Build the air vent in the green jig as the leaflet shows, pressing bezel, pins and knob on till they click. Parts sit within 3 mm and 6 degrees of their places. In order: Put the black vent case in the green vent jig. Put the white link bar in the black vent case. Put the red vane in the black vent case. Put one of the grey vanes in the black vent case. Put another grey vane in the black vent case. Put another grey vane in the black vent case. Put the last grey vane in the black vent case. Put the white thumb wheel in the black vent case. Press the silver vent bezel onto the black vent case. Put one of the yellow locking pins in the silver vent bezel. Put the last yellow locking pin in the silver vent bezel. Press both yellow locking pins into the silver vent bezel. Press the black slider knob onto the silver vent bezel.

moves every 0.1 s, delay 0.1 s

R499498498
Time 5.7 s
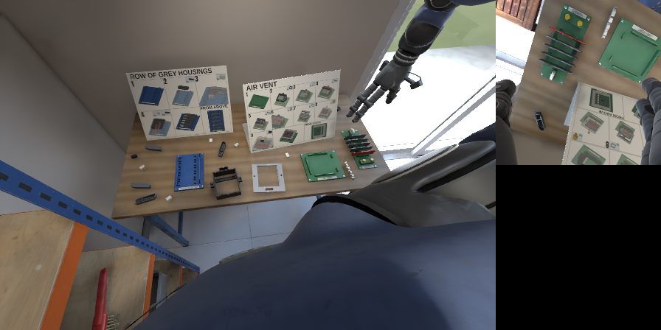C558 R617634394500600500411500454153t500408677i515590678m485590678e664492313

R499496498
R500490499e501494502
R500482499e501486502
R499475499e500480501
R499473498e500480499
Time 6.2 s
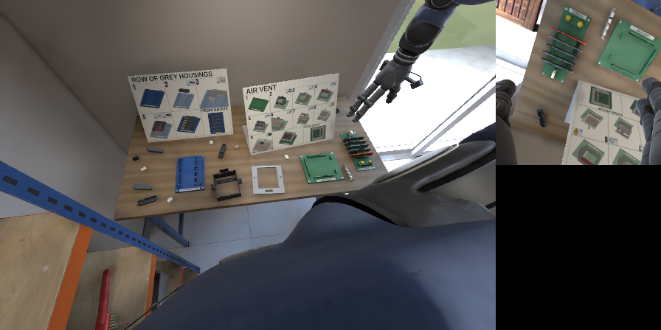C558 R616633394500600500411500454153t500408677i515590678m485590678e664492312

R499475498e501482500
R499478498e501483502
R500478499e501482502
R500478499e501481502
R499480499e501482503
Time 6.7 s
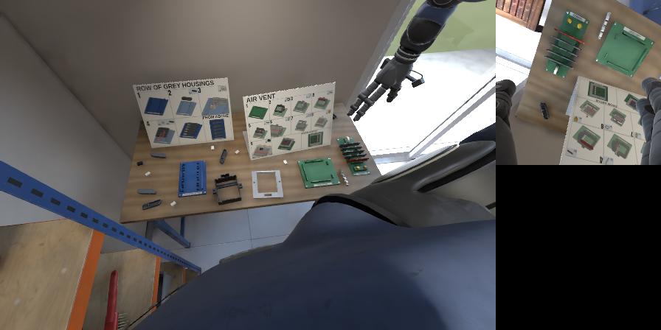C558 R617632394500600500411500454153t500408677i515590678m485590678e664491312

R499484498e501486504
hold
hold
hold
hold
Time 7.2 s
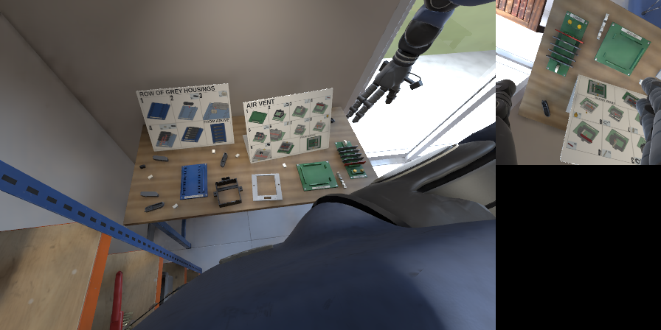C558 R617634394500600500411500454153t500408677i515590678m485590678e664492313

hold
R492500497
R484503496
R472509495
R461514494
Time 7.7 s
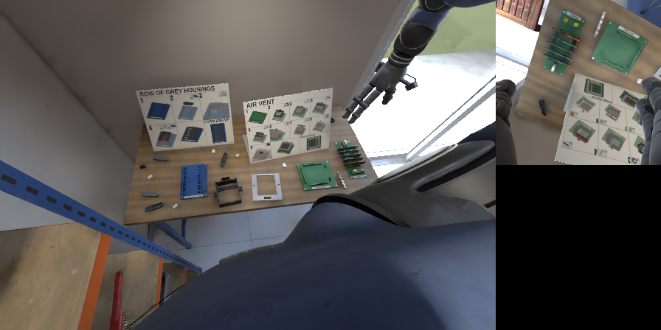C558 R610636393500600500411500454153t500408677i515590678m485590678e665495316

R453516493
R452516492
R459514492
R465512493
R469510494
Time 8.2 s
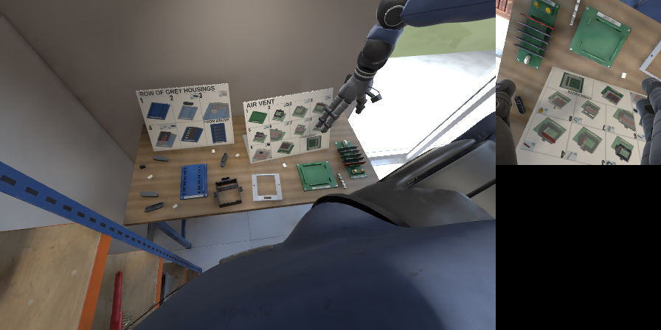C558 R587645390500600500411501454153t500408677i515590678m485590678e665516329

R474508495
R481505496e502536510
R485504496e500524508
R486503497e494505510
R486503497e491490511
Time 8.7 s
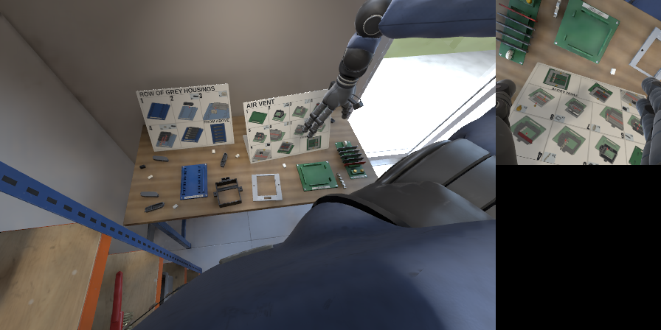C558 R577649388500600500411500454153t500408677i515590678m485590678e664528336

R485503497e488485512
R486503497e488485511
R485504497e486482512
R479506496e478473518
R474507495e466466525
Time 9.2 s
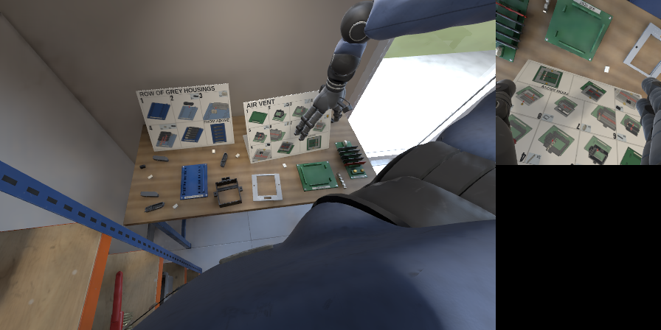C558 R568653387501600500411501454153t500408677i515590678m485590678e652514347

R472508495e469476524
R477506496
R483504496
R492501497
hold
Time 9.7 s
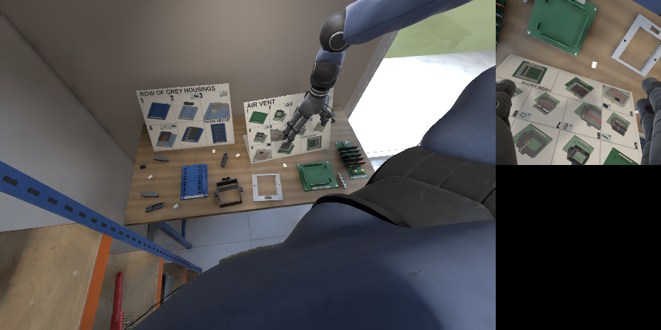C558 R558656386501600500411501454153t500408677i515590678m485590678e640505356

R500499498
R499499498
hold
hold
R499498498
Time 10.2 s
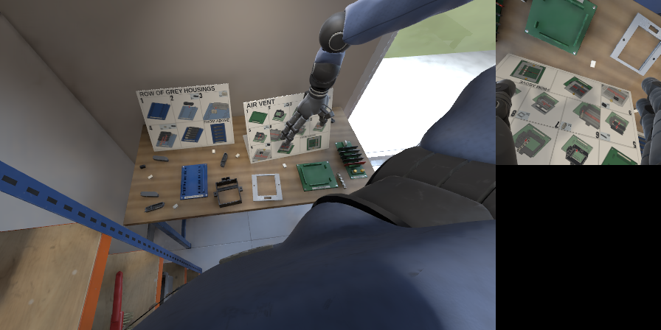C558 R558656386500600500411500454153t500408677i515590678m485590678e640506356

R499497497
hold
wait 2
R499498499
R500498499
hold
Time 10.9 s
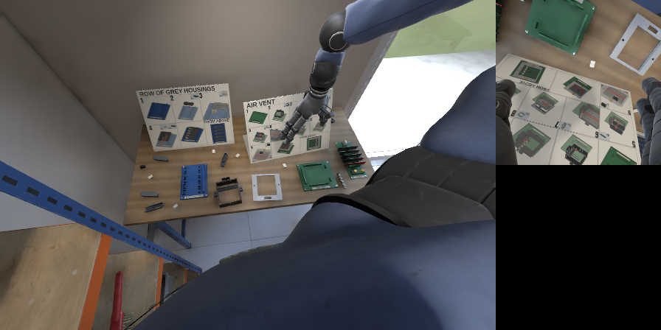C558 R558656386500600500411500454153t500408677i515590678m485590678e640505356

R501499498500501500500
R502499498
R502498498500501500500
R503498499
R503499498501502500500
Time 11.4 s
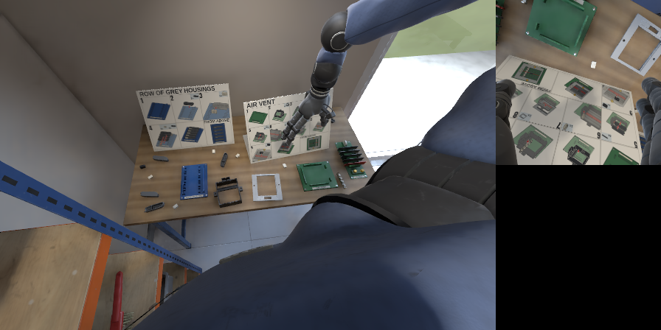C558 R559656385500600500411500455153t500408677i515590678m485590678e642506355

R504499498e506503495
R505499498500502500500e506502495
R505499498500503500500e509504494
R505499498500503500500e509505494
R506500497500503500500e509506494
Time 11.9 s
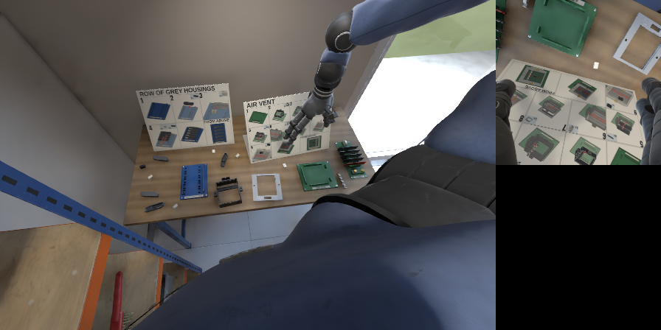C558 R562656385499600501409500459153t500408677i515590678m485590678e645507352

R507500497500503500500e510506493
R507500497501503500500e510506492
R507500496501504500500e510507492
R507500496500504501500e511507491
R507501496500504501500
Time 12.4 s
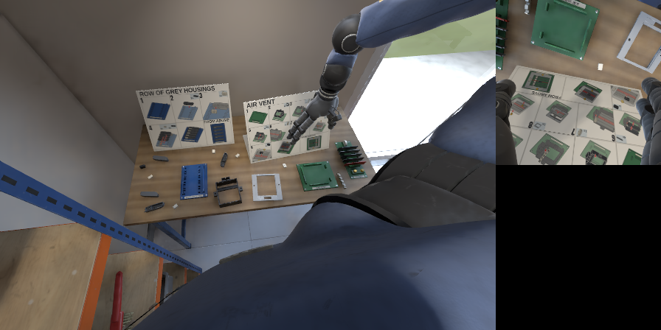C558 R566657384499600501406499465153t500408677i515590678m485590678e649509348

R507502496500504501500
R507502495500504500500
R506502495500504500500
R506503494500504501500
R506503494500504501500
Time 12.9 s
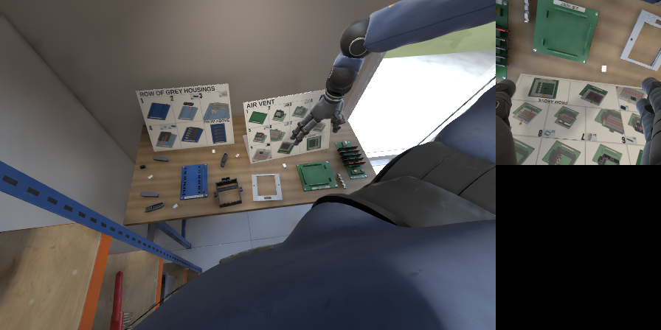C558 R570659383497600501404497472153t500408677i515590678m485590678e655514343

R506504494499505501500
R504505494499505501500
R503505493500505501500
R503505492500505501500e511515490
R503505492499505502500e513518488
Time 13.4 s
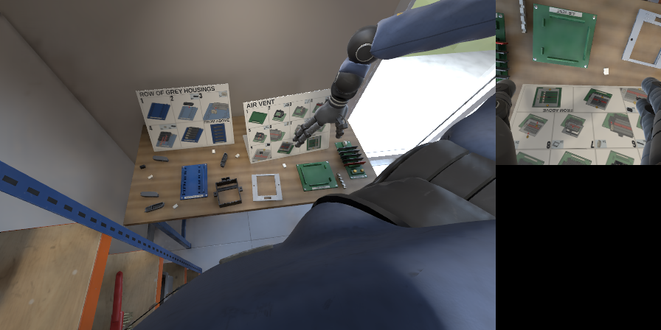C558 R573663380494600500402495482153t500408677i515590678m485590678e660519339

R502506492499504502500e511517490
R500507492499504502500e509516492
R499508491499505502500e510518491
R498508491499505502500e510518491
R496508491499504502500e508518493
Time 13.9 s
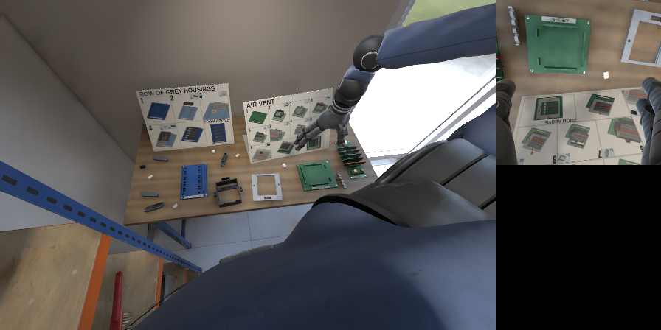C558 R573667376490600499401490490153t500408677i515590678m485590678e666529334

R495509491499504502500e505519495
R494509490498504502500e506516495
R493509490498504502500e506517495
R491509490498504502500e505520496
R489510490498503502500e504519498
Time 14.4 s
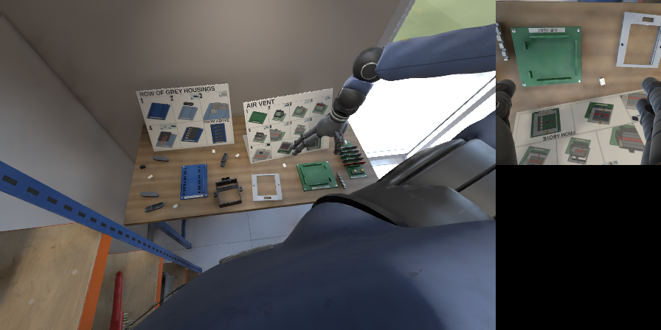C558 R570672372486599496401486498153t500408677i515590678m485590678e669540332

R488510490498503502500e503517499
R487510489498503502500e502518499
R486510489499503502500e501519499
R485509489498503503500e501517500
R484508490498502503500
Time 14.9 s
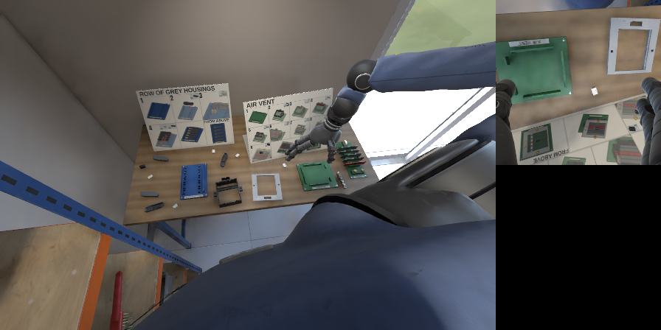C558 R563678366481598494402482505153t500408677i515590678m485590678e669551331

R482509490498502502500
R481509490498501502500
R480508490498501503500e496517504
R479508490498501503500e495513506
R478507490498501502500e492515509
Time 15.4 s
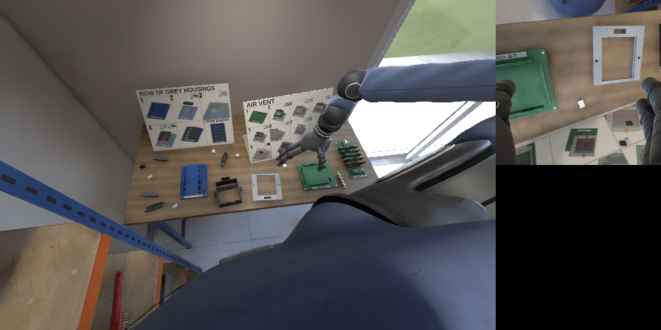C558 R554684361476597490403477508153t500408677i515590678m485590678e667563334

R477507489498500502500e492519508
R476506490498500502500e493517508
R477505490498500502500e491515509
R477504491498500502500e490513510
R477504490e489513511
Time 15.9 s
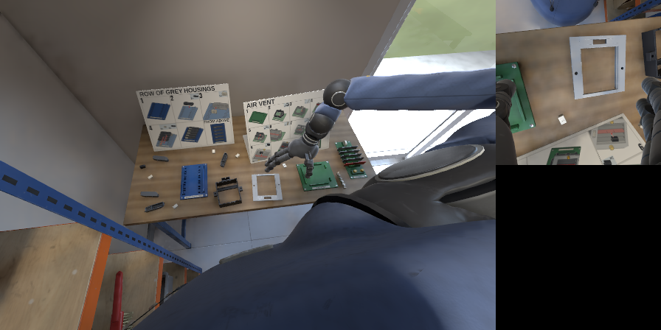C558 R541688357473595487404474510153t500408677i515590678m485590678e662574340

R477504491499499501500e489512512
R477503491499498501500e488510513
R477502491499498501500e487510513
R477501491499498501500e487509513
R478501491499498501500e486508513
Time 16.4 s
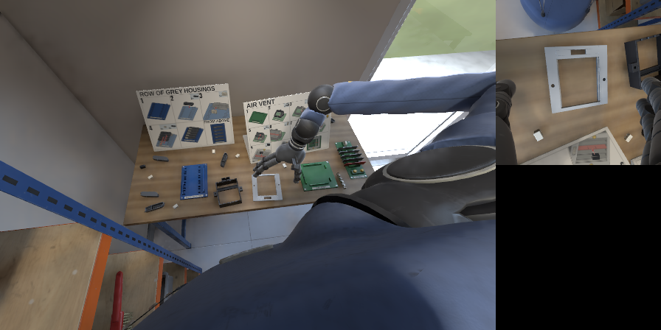C558 R528691352471594483404472508153t500408677i515590678m485590678e654581348

R479500492499498500500e487506514
R479500492499498500500e485505515
R480500493500498500500e485505514
R481499493500497500500e484502515
R482499494500497499500e484501516
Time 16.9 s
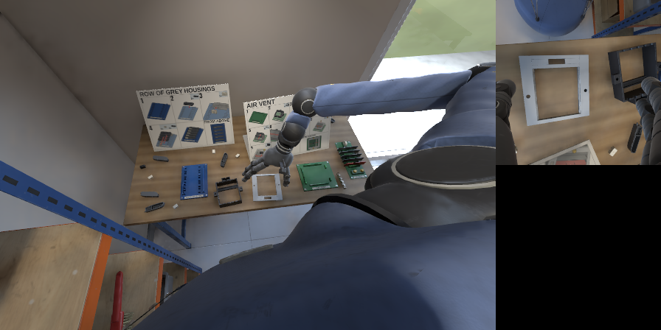C558 R518691349472594481404472504153t500408677i515590678m485590678e645584357

R483498494500498499500e484500515
R484499494500498499500e483499515
R485498495501497499500e484497515
R486498495501497499500e484497514
R488497495501497498500e484496514
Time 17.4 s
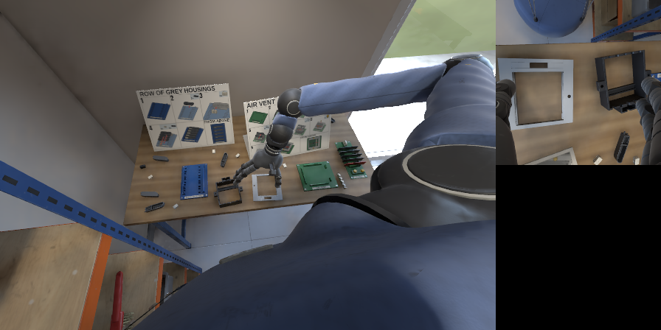C558 R509691346474595481403474499153t500408677i515590678m485590678e634584366

R489497496501497498500e484494514
R489497498501497498500e484493514
R490498498502497498500e484493513
R492497498502497498500e486491512
R493497499502498498500e485489512
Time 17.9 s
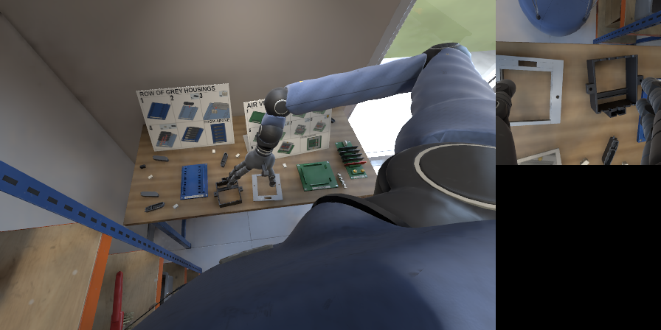C558 R504690345479596482403478493153t500408677i515590678m485590678e624581374

R493497499502498497500e484490513
R494496500502497497500e485489512
R495496501502497497500e485489511
R496496501502498497500e486489510
R496497501503498498500e487488509
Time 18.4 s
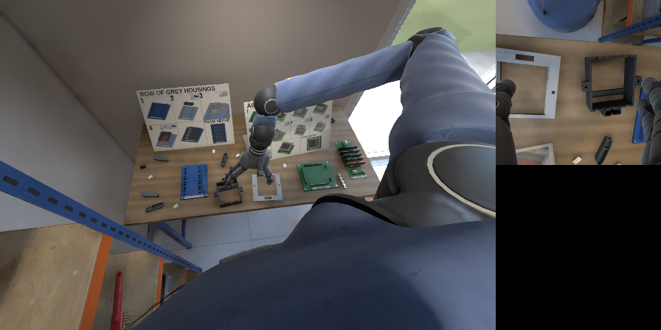C558 R501689346484597484402482488153t500408677i515590678m485590678e615575381

R497496502503498498500e489487508
R498496503502498497500e489488508
R499496503502498497500e489489507
R499496503503498497500e490488507
R499496503503499497500e490488507
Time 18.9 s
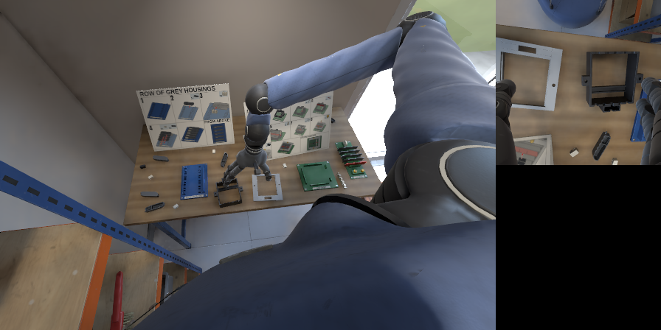C558 R501688349489599489402487484153t500408677i515590678m485590678e607569386

R500496503503499497500e491489506
R500496503503498498500e493487505
R500496504502498498500e493488504
R501496504502499497500e491490504
R501496504502499497500e493490504
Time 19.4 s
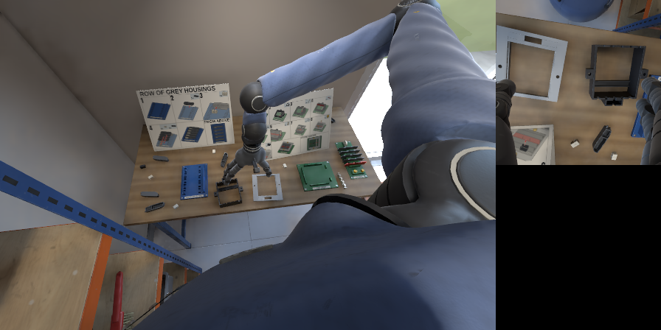C558 R501686352494600493402493481153t500408677i515590678m485590678e601562389

R500496503502499498500e494490503
R501496503502499498500e496489503
R501496503502499498500e496489503
R501497503502500498500e497493502
R501497502502500499500e498494500
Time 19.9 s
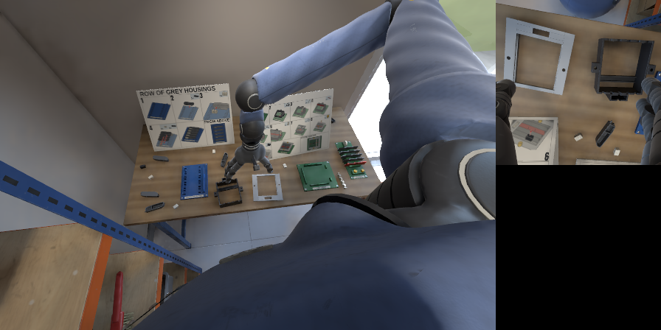C558 R502685354497600496402497479153t500408677i515590678m485590678e597557391

R501497502502499499500e499492501
R501496502502499499500e497493500
R500497502502500499500e498496500
R501497501501500499500e499497500
R501497501501500499500e500495499
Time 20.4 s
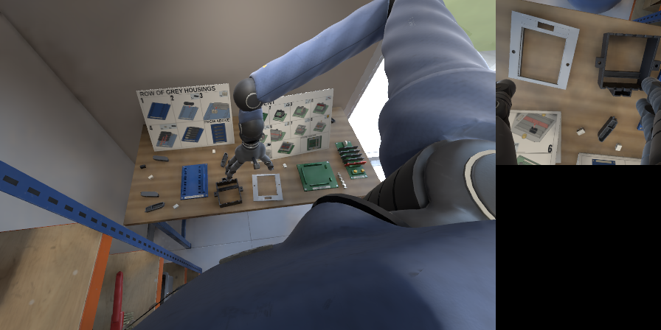C558 R503684356499600499402499479153t500408677i515590678m485590678e594553392

Re502498499
R499497501
R500500499500500499500
hold
hold
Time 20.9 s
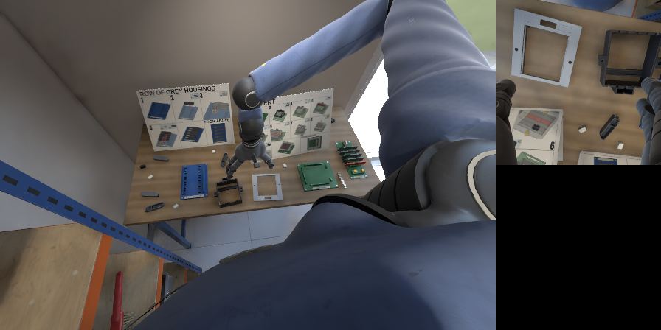C558 R503684357500600500402500479153t500408677i515590678m485590678e593552393

hold
hold
R500499498
hold
R500499498
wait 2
R499499498t500501500i500499500m500499500
R495501496t500505500i500495500m500495500
R489503493
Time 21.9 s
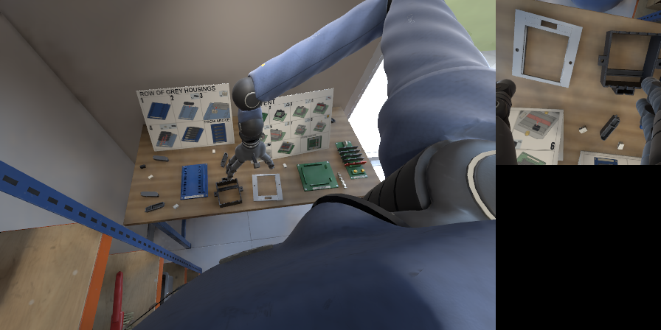C558 R503684357500600500402500479153t500409677i515590678m485590678e592553393

R480507488t500504500i500496500m500496500
R471511484i500499500m500499500
R465514480t500505502i500497501m500497501e455515509
R464515479t500500501i500499500m500499500e454514508
R468514481t500504501i500496501m500496501e460514505
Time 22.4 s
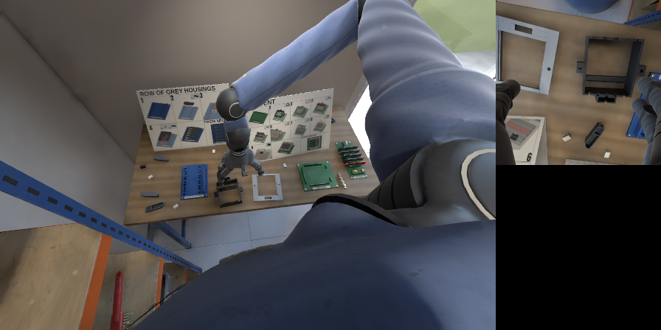C558 R489690349500600500402500479146t500415678i515584679m485584679e570559398

R476513484t500507501i500494501m500494501
R486511490t500500498i500501499m500501499
R495509495t500500499i500499500m500499500
R499506498t500495498i500504499m500504499
hold
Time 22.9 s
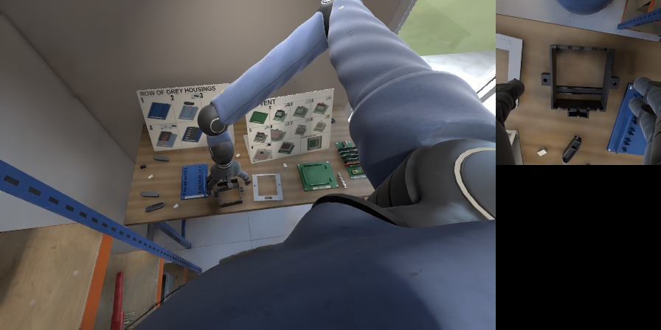C558 R481697344500600499402500479141t500418677i515581679m485581679e560565399

hold
hold
R499505499501499500500
R498511500
R497518500
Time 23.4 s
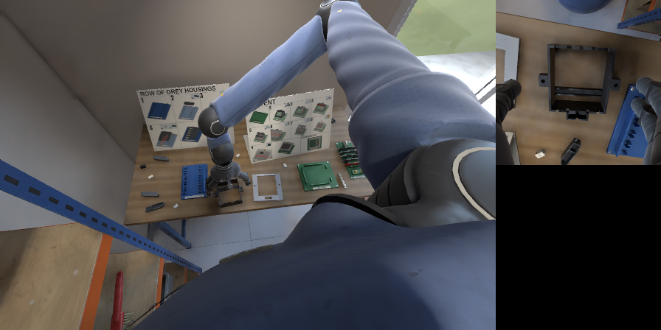C558 R480700345500600500403500478146t500415677i515583679m485583679e560567399

R497521499
R498519499e500513498
R499514498e502508499
R500506499
hold
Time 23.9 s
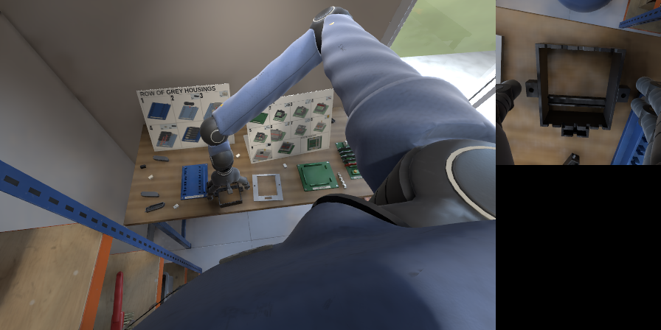C558 R480709345500600500403500478146t500415677i515583679m485583679e558573398

hold
hold
Rt500506500i500497499m500497499
Rt500513500i500489499m500489499
Ri500489500m500489500
Rt500508500i500489500m500489500
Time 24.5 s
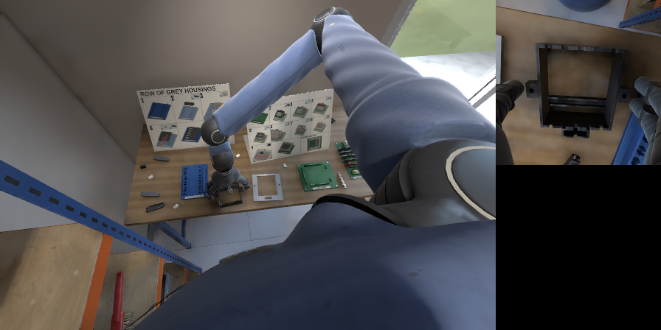C558 R480709345500600500403500478127t500426677i515575678m485575678e559573398

Rt500494500i500499500m500499500
Rt500499502i500496501m500496501
Rt500508503i500493502m500493502
Rt500514503i500488502m500488502
Rt500513502
